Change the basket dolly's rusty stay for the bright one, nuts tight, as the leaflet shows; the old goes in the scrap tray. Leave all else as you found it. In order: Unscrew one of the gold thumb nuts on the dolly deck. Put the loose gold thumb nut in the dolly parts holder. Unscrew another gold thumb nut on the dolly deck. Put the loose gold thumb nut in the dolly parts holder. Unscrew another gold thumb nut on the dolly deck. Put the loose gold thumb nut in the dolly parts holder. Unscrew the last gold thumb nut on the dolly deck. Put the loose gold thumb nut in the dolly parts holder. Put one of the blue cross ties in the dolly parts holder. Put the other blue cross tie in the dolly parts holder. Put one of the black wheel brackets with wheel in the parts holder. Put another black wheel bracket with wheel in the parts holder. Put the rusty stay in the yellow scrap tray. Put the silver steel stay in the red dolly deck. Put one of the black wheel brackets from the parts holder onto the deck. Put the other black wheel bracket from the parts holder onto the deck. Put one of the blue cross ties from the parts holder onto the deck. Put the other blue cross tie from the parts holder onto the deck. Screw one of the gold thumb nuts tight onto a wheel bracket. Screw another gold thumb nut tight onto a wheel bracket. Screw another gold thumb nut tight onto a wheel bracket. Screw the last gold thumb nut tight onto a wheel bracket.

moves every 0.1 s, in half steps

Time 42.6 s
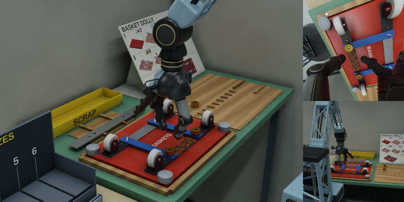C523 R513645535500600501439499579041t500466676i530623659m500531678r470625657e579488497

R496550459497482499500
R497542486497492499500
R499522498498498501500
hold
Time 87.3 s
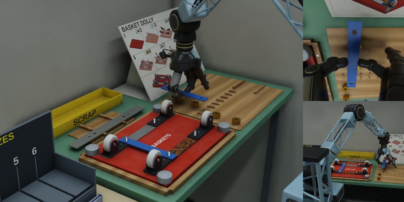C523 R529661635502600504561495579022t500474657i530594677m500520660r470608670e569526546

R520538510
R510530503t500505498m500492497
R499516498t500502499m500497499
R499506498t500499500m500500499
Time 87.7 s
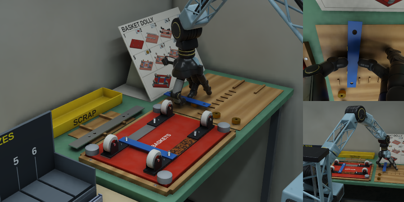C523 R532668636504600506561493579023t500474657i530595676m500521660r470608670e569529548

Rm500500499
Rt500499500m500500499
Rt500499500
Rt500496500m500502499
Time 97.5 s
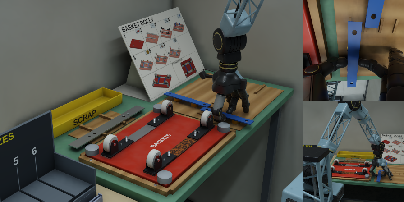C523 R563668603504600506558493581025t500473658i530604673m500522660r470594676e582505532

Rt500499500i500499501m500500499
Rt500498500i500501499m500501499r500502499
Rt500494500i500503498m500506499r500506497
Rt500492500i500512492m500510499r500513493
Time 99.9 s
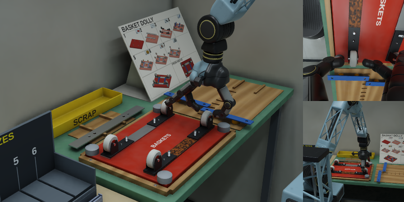C523 R543651576495600503417495555045t500465658i530622659m500533660r470625657e599493522

R500532500500502500500
R500548500
R500548500i500502498m500498500
R500534500t500503500m500495500
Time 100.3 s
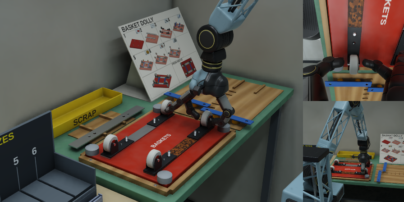C523 R542660576495600503417495556044t500465658i530622659m500533660r470625657e595497527

R499516498m500495500
R498504501t500503500i500503497m500495500
R499500503t500506500m500495500
R497500503m500495500
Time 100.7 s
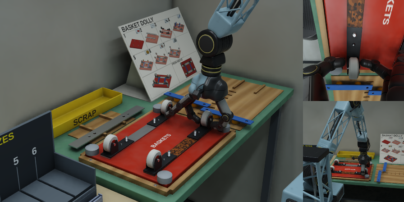C523 R542662576495600503417495556035t500468658i530621660m500526660r470625657e594498528

Rm500495500
R498500501t500504500m500495500
Rt500500499m500495500
Rm500499500
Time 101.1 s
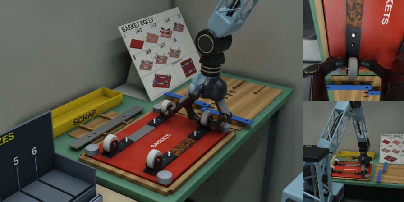C523 R542662576495600503417495556026t500472658i530621661m500521660r470625657e594498528

R500498500t500502498i500503497m500495497r500498502
R500492500t500507497i500499501m500490495r500493506
R500482500t500509496i500495504m500487493r500493506
R500468500i500493505r500492506
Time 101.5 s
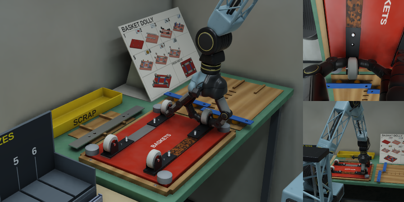C523 R542659577495600503417495556023t500473657i530617664m500520659r470619662e595497527

R500462500t500510497i500492506m500486494r500492506
R500472500i500492505r500492506
Rt500509497i500492505r500492505
R500498500i500494504r500492505
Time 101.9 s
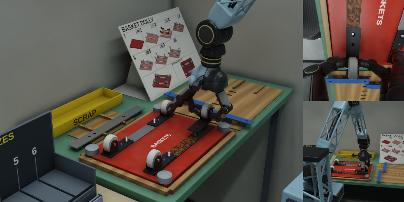C523 R542655577495600503417494556023t500473658i530607671m500520660r470608669e597495524

Ri500493504r500492505
R500496500r500492505
R504484505i500497502r500493504
R510472516i500497501
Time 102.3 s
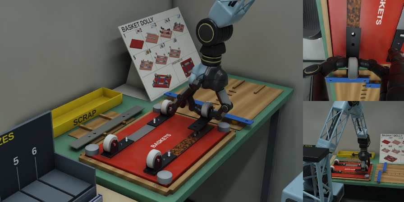C523 R542654577495600503417495556023t500473658i530601674m500520660r470600674e597494524

R528476543
R545490573
R559500596i500497501r500498501
R563500605501500502500i500496502e543526550
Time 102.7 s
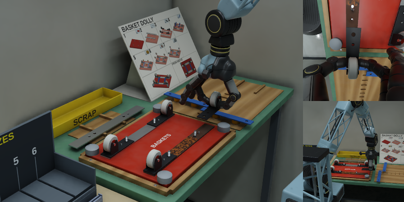C523 R552651593495600503417495556023t500473658i530597675m500520660r470598675e603496528

R565500606e546528552
R566500608e543530550
R565500606503502501500
R565506604
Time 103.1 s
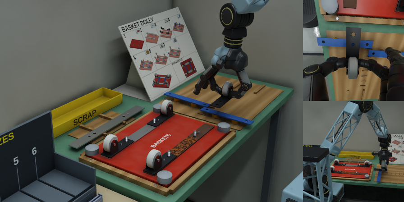C523 R565651615494600503418493557023t500473658i530595676m500520660r470597676e612502538

R559528594
R549550578
R529562547503500501500
R514558521
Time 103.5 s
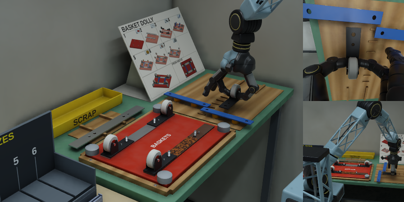C523 R573660629494600503418493557023t500473658i530595676m500520660r470597676e617512550

R501546502
R497532499t500506498m500489495
R499518498t500502499m500496498
R500506500t500499500m500500501
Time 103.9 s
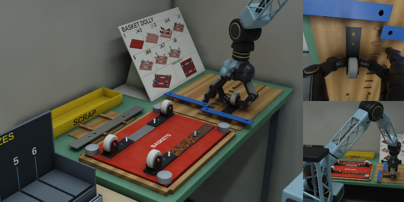C523 R574667629494600504418492557024t500473658i530595676m500521660r470597676e616516553

Rm500501500
Rt500499500
Rt500499500m500500499
Rt500497499m500502499
Rt500493500i500510495m500508499r500509495
Rt500490500i500517491m500513499r500516490
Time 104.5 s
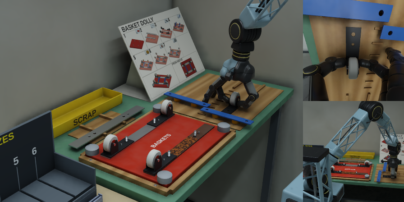C523 R574667629494600505418492557032t500469657i530597676m500524660r470599675e615516553

Rt500494500i500520487m500510500r500516490
R499488498t500498500i500518487m500505500r500516489
R499460496i500513490r500513490
R492428488i500509493
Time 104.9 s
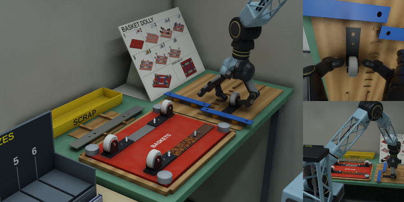C523 R573664629494600505418492557046t500464657i530620661m500534660r470619662e616514551

R481404471r500505495
R466406446i500502498
R447432417497500499500
R434466396r500501499
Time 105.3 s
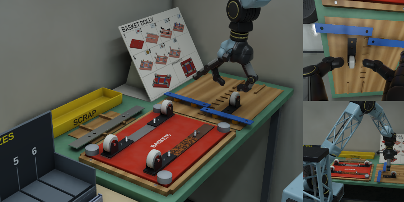C523 R567646618493600505418492557046t500464657i530624657m500534660r470624657e614502538

R426488388e468464446
R428496386e467470450
R428500387e466472451
R426500386e462476452
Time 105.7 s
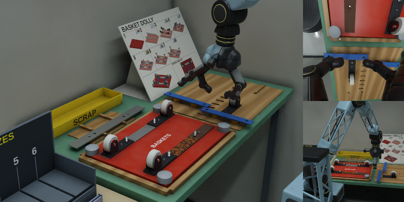C523 R552645595494600504418493557046t500464657i530624657m500534660r470624657e607494527

R426500386e462478452
R428500386497498499500e462480452
R428500387e462484454
R428500387e463486456
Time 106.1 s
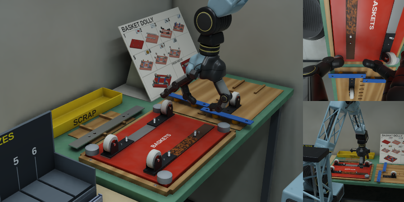C523 R537645572495600504418493556046t500464657i530624657m500534660r470624657e599490516

R428500387e463488456
R426500388500500500500e462490458
R426500388
R426500386
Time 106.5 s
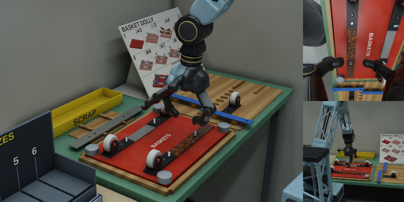C523 R522645548495600504418493556046t500464657i530624657m500534660r470624657e591488507

R428500386497500499500
R429500389
R431502395
R443512412
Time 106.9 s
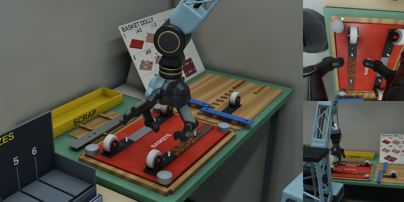C523 R508645525496600503418495557046t500464657i530624657m500534660r470624657e582487499

R463530443
R482540473
R495528491
hold
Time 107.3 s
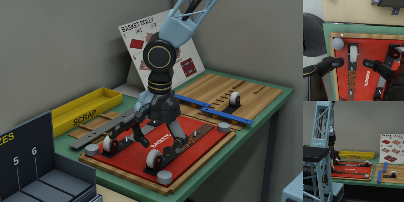C523 R503651517496600503418495557046t500464657i530624657m500534660r470624657e575490498

hold
hold
hold
R497514499500498500500
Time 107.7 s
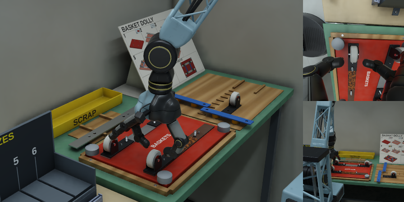C523 R503651517496600503418495557046t500464657i530624657m500534660r470624657e575490498

R496532499
R496548499
R499548498m500499500
R502534499t500504500m500496500
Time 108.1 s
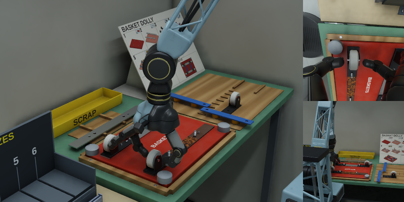C523 R502660516496600503417495556046t500464657i530624657m500534660r470624657e569494501

R500516500
Rm500496501
R499498503t500505501m500496501
R497498503t500505500m500495500
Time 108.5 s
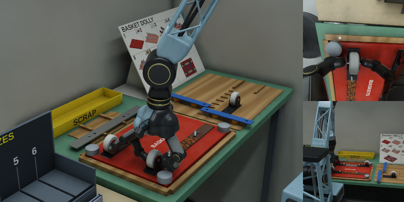C523 R502662516496600503417495556037t500468658i530624657m500529660r470624657e567495501

R497500503m500495500
Rt500503500m500495500
Rt500498500m500495500
Rm500495500
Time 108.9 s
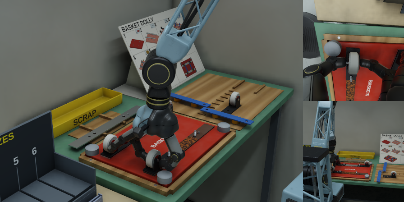C523 R502662517496600503417495556028t500472658i530624657m500523660r470624657e567495502

R500498500m500495500
R500492500t500503499i500500501m500497498r500500501
R500482500t500506498i500494505m500494496r500497503
R500470500t500508497i500493506m500492495r500493506
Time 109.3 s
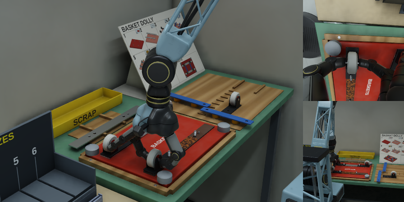C523 R502660517496600503417495556025t500471658i530623658m500520659r470624657e568494501

R500462500i500489509r500493506
R500472500t500508497i500494505m500490496r500492506
Ri500496503r500492506
Ri500497502m500489496r500492506
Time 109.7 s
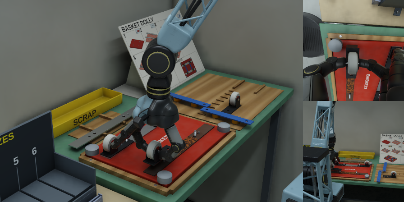C523 R501655517495600503417494556023t500473657i530611668m500520659r470614665e572492499

Rt500508497m500487495r500492505
R503494501t500509496i500498501m500486493r500492505
R503468508i500498501r500492505
R507444521i500497502m500486493r500492505
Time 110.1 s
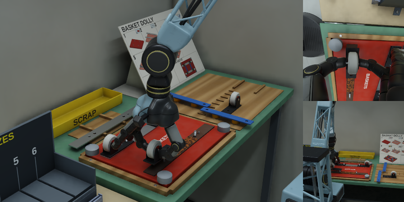C523 R502653518496600503417495556023t500473657i530608670m500519660r470605672e573491499

R519442555i500496503r500493503e554482508
R535460592
R542482619i500500499r500497501
R545492626i500503498r500497501
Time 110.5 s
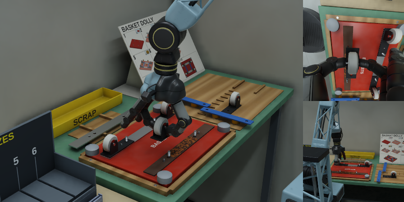C523 R507644534495600503417494556023t500473657i530604673m500519660r470597675e583489503

R547500626500500500500
R545500628
R545500626
R545500626
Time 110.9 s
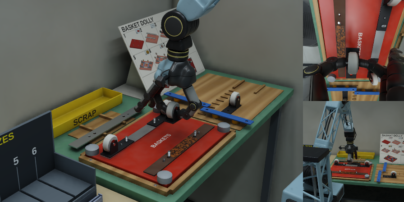C523 R516644560495600502417495556023t500473657i530606672m500519660r470595676e588492514

R545500626503500501500
R545500626e530524560
R547498626
R545498628
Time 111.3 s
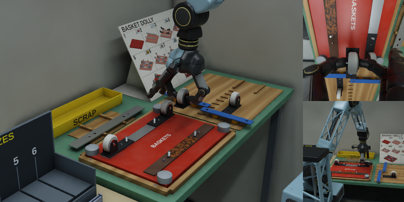C523 R526644587495600503417494556023t500473657i530606672m500519660r470595676e594497527

R545500626
R544500624
R545500626503500501500
R545500626
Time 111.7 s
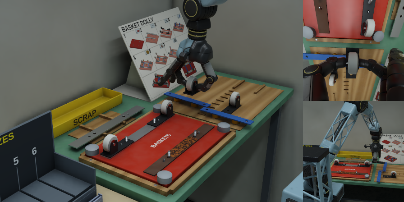C523 R534644610495600503417494556023t500473657i530606672m500519660r470595676e598505539

R545502626
R544512624
R539540611
R532572590503500501500e513576567
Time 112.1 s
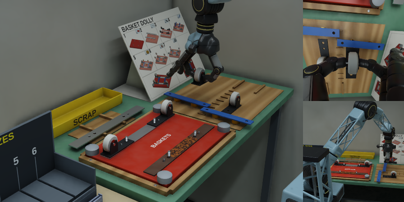C523 R543645636494600503417493555023t500473657i530606672m500519660r470595676e601517553

R518588557
R510586528
R503564508
R497544499t500507497i500501499m500490495
